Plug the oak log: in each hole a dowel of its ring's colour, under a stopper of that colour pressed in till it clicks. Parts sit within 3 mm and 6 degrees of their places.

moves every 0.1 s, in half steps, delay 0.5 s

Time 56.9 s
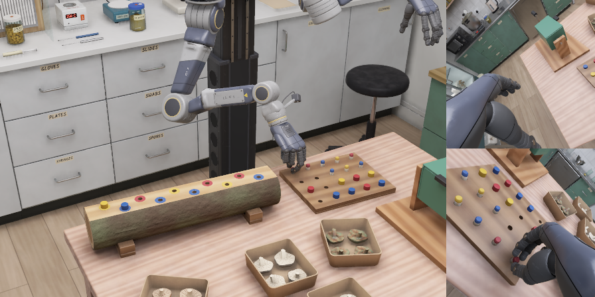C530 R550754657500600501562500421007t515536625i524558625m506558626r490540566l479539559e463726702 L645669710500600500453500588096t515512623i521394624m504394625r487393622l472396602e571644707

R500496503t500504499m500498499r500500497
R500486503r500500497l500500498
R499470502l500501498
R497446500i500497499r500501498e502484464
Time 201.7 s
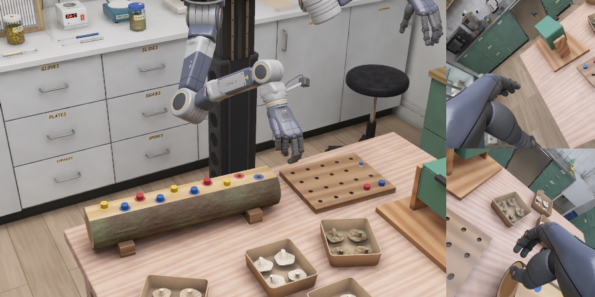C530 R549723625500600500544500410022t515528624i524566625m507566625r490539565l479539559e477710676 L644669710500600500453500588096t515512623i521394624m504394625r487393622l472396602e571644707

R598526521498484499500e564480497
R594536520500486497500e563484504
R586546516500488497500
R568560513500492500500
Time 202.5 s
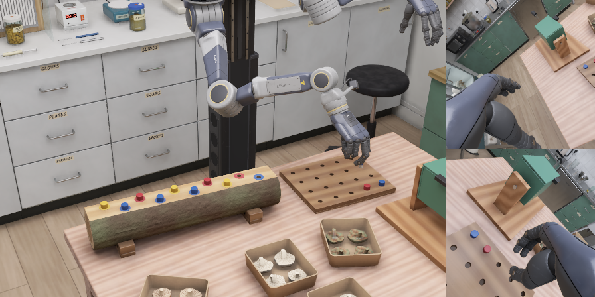C530 R594733633500600500569500427022t515528624i524566625m507566625r490540566l479539560e504701673 L645669710500600500453500588096t515512623i521394624m504394625r487393622l472396602e571644707

hold
hold
hold
hold
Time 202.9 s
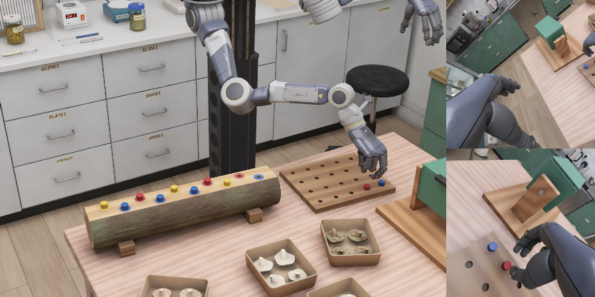C530 R604746635499600500571501430022t515528624i524566625m507566625r490540566l479539560e510703676 L645669710500600500453500588096t515512623i521394624m504394625r487393622l472396602e571644707

hold
R497498500
hold
R497498500
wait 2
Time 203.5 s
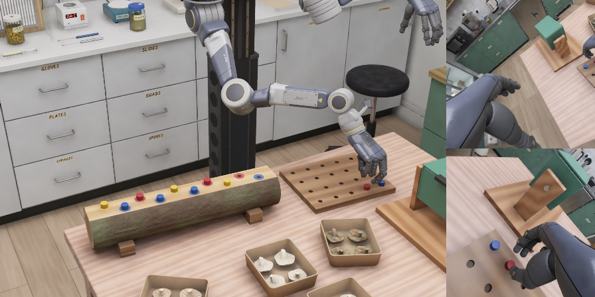C530 R603748635499600500571500430022t515528624i524566625m507566625r490540566l479539560e509703676 L645669710500600500453500588096t515512623i521394624m504394625r487393622l472396602e571644707

R496516502
R495534503t500504500i499497500m500496500
R495536503i499496500m500495500
R497528503t500504500i500496500m500495500
R497514503t500504500i500496500m500495500
Rt500499500i500496500m500495500
Ri500496500m499500500
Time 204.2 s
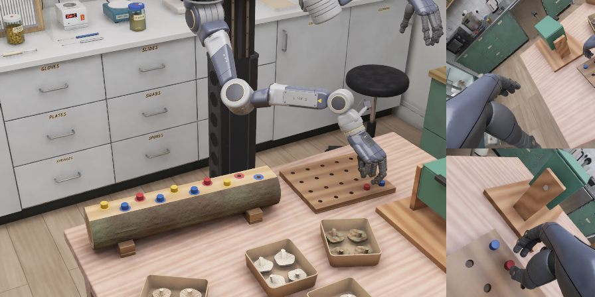C530 R603750635499600500571500429022t515528624i524565625m507566625r490540566l479539560e509705677 L645669710500600500453500588096t515512623i521394624m504394625r488393622l472396602e571644707

Rt500505499i500500499m499498499
Rt501511497i499500499m500497498r500500497l501500498
R499498502t501510498l501500497
R499486502t500507498i499497499r500500497
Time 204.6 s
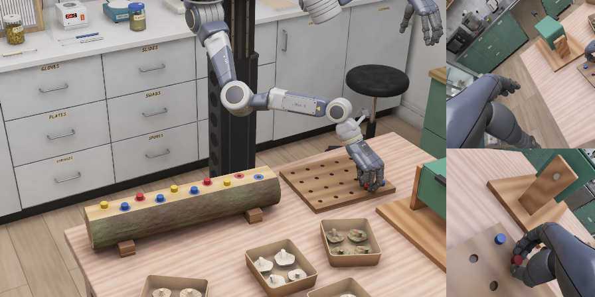C530 R603755635500600500571500430013t515532625i524561625m507560626r490540566l479539560e509706678 L645669710500600500453500588096t515512623i521394624m504394625r487393622l472396602e571644707

R499470502m500496498r500500497l501500497
R499448502r500500497e499482483
R494428500r500500497l500500498e497476479
R479416497500502500500e487478478
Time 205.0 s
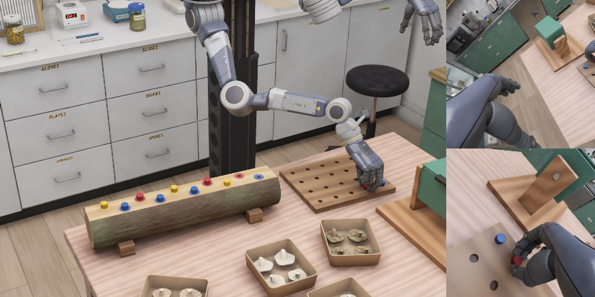C530 R603755635499600500571500430012t516533624i523561625m506560625r490540564l479539559e509706678 L645669710500600500453500588096t515512623i521394624m504394625r487393622l472396602e571644707

R460412495500504500500r500501498l500501498
R437422491500508500500
R422434486500510500500
R411450484502514501500r499501499l500501499
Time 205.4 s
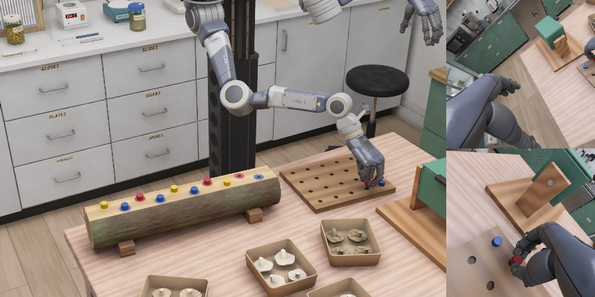C530 R603747635500600500571500430012t515533624i523560625m507560625r490540561l479539555e508703675 L645669710500600500453500588096t515512623i521394624m504394625r487393622l472396602e571644708

R405460485502516501500
R402470485500518500500e442512500
R401478483500520500500e442512503
R399484482502522501500e444514507
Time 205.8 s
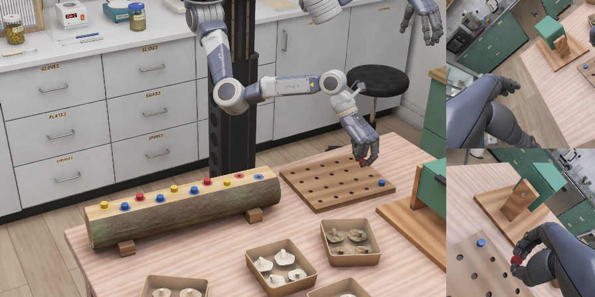C530 R592729633500600499568499426012t515533624i523560625m507560625r491541559l479540553e500702671 L645669710500600500453500588096t515512623i521394624m504394625r487393622l472396602e571644707

R399488482502522501500
R399490482502520501500
R398492484502520501500
R398494484500518500500
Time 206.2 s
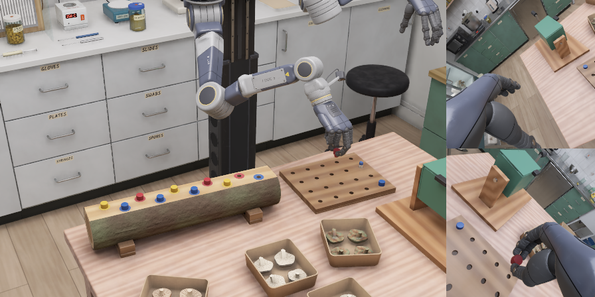C530 R571721629500600499558499418012t515533624i523560625m507560625r490542558l478541552e487705672 L645669710500600500453500588096t515512623i521394624m504394625r487393622l472396602e571644707

R399496482499518502500e449512522
R399498482500516503500e451510524
R401498483502512501500e454510526
R410500486500508500500e459510526
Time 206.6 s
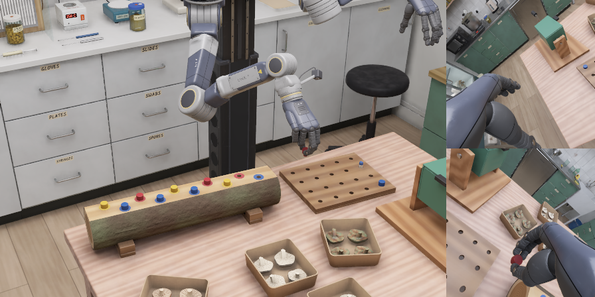C530 R549718625500600500544500410012t515533624i523560625m507560625r490542558l478541552e475709676 L644669710500600500453500588096t515512623i521394624m504394625r487393622l472396602e571644707

R421498488500504500500
R441498492i500498500m499496499r500501499
R461498496499502502500
R480500499
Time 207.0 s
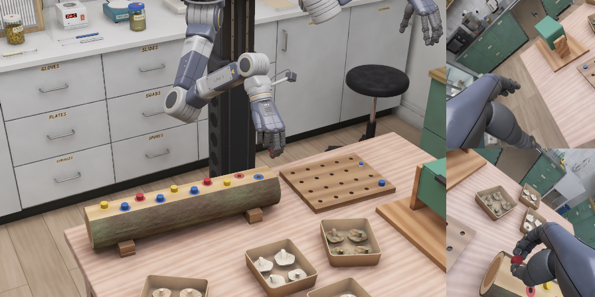C530 R526718621500600500532500405012t515533624i523560625m507560625r490542558l478541552e464712682 L644669710500600500453500588096t515512623i521394624m504394625r487393622l472396602e571644707

R494502500
R502502501
hold
hold
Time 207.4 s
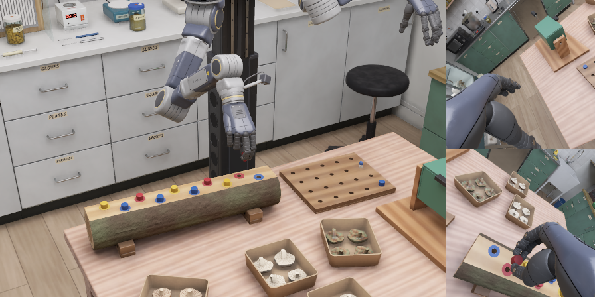C530 R511718618500600500529500404012t515533624i523561625m506560625r490542557l478541552e458714686 L644669710500600500453500588096t515512623i521394624m504394625r487393622l472396602e571644707

hold
hold
hold
hold
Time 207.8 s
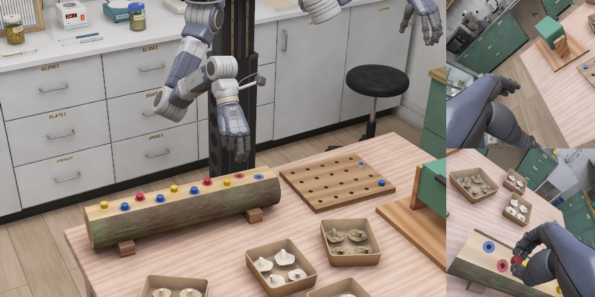C530 R509718617500600500528500404012t515533624i524561625m506560625r490542557l479541552e458714687 L644669710500600500453500588096t515512623i521394624m504394625r487393622l472396602e571644707

R502500504
hold
R502498504
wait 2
R500516503
R499534502
R497538503t499506498i500497499
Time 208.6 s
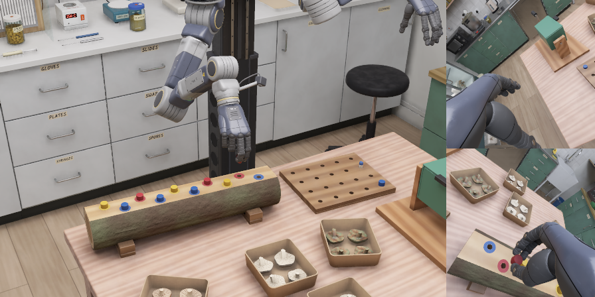C530 R509719618500600500528500404012t515533624i524561625m506560625r490542557l479541552e458715687 L644669710500600500453500588096t515512623i521394624m504394625r487393622l472396602e571644707

R500534503
R500528503
R500524503
R500518503
R500514503
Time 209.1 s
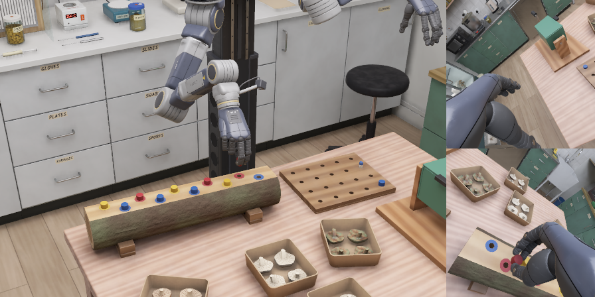C530 R509723618500600500528500404012t515533624i524561625m506560625r490542557l479541552e458718690 L644669710500600500453500588096t515512623i521394624m504394625r487393622l472396602e571644707

R500508503
hold
hold
hold
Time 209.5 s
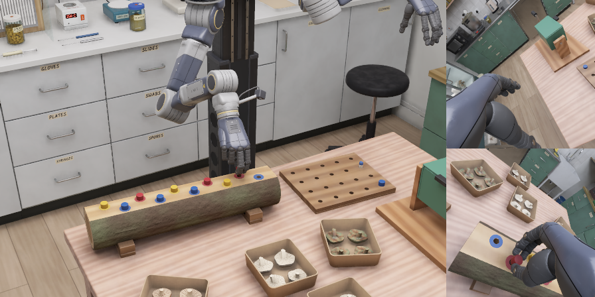C530 R509730618500600500528500404012t515533624i524560625m506560625r490542557l479541552e459720694 L644669710500600500453500588096t515512623i521394624m504394625r487393622l472396602e571644707

R500496503t500503500i500499500m500498499
Rt501500500i500499500m500499500
R500494503t500499500i500502500m500502500
R500492503t500498500i500503500m500503500
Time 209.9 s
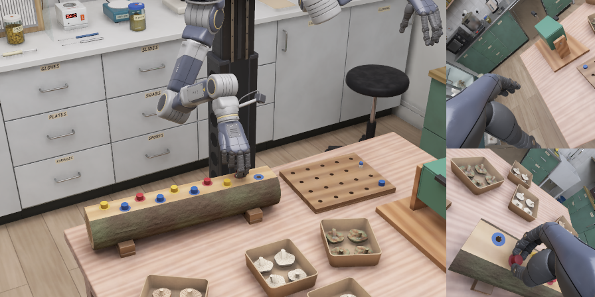C530 R509732618500600500528500404012t515533624i524560625m506560626r490542557l479541552e460721695 L644669710500600500453500588096t515512623i521394624m504394625r487393622l472396602e571644707

R502486501t500497500i500504500m500504500
R501482498i500503500
R504482493i500502500m500503500r500499504l500499502
R505486485t500499500l501498503e495480475
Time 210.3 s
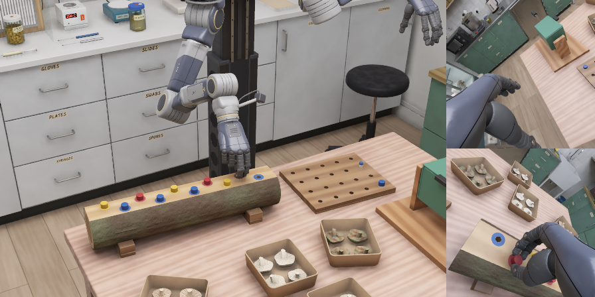C530 R509731618500600500528500404014t515532624i524561625m506561626r490542557l479541552e459721695 L644669710500600500453500588096t515512623i521394624m504394625r487393622l472396602e571644707

R506492481i500501500l500499505
R504500483r500500502
R503510490r500500502l500500503
R503514497r500500502
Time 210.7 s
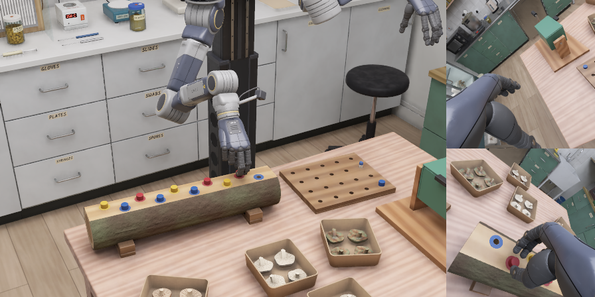C530 R510728617500600499528500404021t515529624i524565625m506565626r490542558l478541553e459719692 L644669710500600500453500588096t515512623i521394624m504394625r487393622l472396602e571644707

R500518503r500500502l501500502
R499524504r500500502
R499530502t500499501
R500538500r500499501
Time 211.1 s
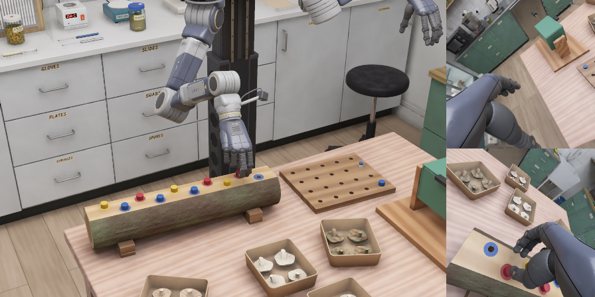C530 R511728613500600500528500404022t515529624i524566625m506566626r490541562l478539558e459717689 L644669710500600500453500588096t515512623i521394624m504394625r488393622l472396602e571644707

Rt501497501r500499501
hold
Rt502496502
R498538499t502496502
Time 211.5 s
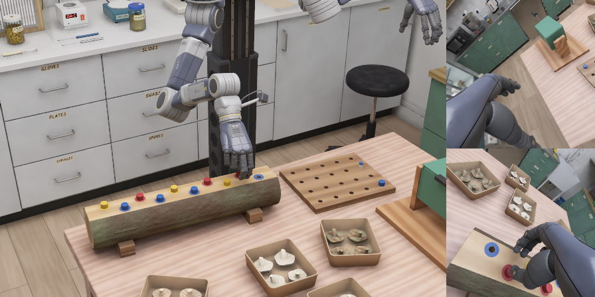C530 R511729613500600499528499404021t514530623i524566625m506566626r490541565l479539560e459717690 L644669711500600500453500588096t515512623i521394624m504394625r487393622l472396602e571644707

R498534499t502496502
R499518502t502496502
R503496503t502499502i500496500m500496500
R521478513500498500500t501502501
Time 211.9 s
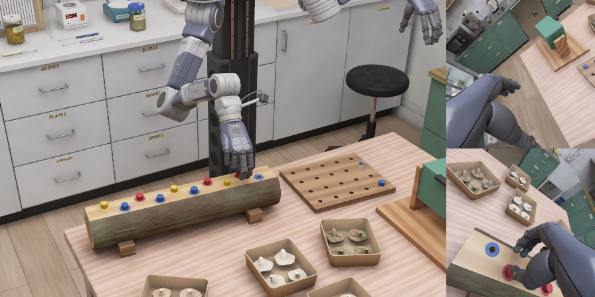C530 R511729613500600499528499404021t514530623i524566625m506566626r490540566l479539560e460717689 L645669711500600500453500588096t515512623i521394624m504394625r487393622l472396602e571644707

R543462529498496499500t501504499i499497500m500497499l500500499
R567464547497494500500t500509497i499496499m500495498r500500497l500500497e518490482
R587480556497490500500t499501500i499500500m501500500r500500501l500499500e527492481
R594494557500486500500i500501501r500500501l500500501e533496483
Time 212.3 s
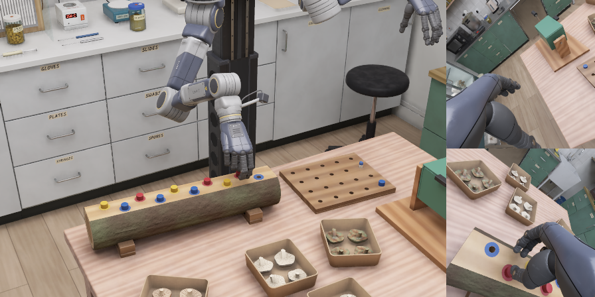C530 R511729613499600501528501404021t515528625i524565625m506565626r490540566l479539560e460717688 L645669710500600500453500588096t515512623i521394624m504394625r487393622l472396602e571644707

R593500554500482500500i501502501m500502501e538498483
R592500553500480500500e538496483
R592502555500478500500e541494483
R592502555501478498500e543492484
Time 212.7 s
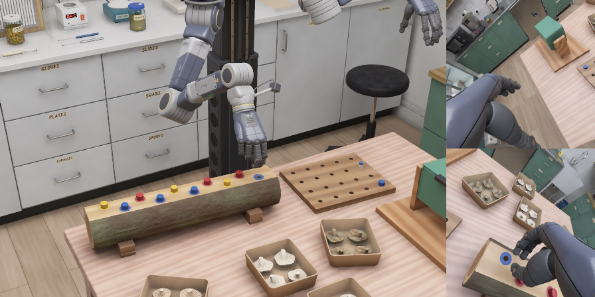C530 R525723621500600500533500406010t515535623i523560625m506560625r490540564l479539558e464715684 L644669710500600500453500588096t515512623i521394624m504394625r487393622l472396602e571644707

R592504555501476498500e546490484
R592506555498476499500e547490485
R592508555498476499500e549490486
R591512554500476500500e552488489
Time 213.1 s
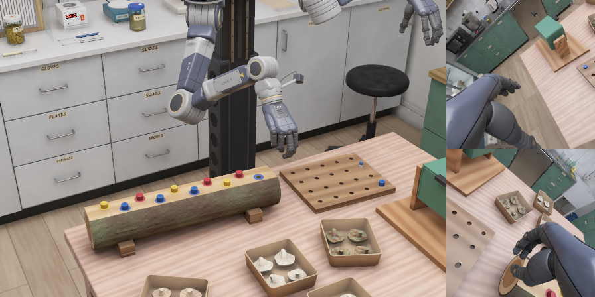C530 R546723632499600500547500412015t515532625i524562626m506562625r490540566l478539559e473714681 L644669710500600500453500588096t515512623i521394624m504394625r487393622l472396602e571644707

R591514554501476498500e555488492
R589520556501478498500e555490497
R588524554498482499500e555490500
R585534552498484499500
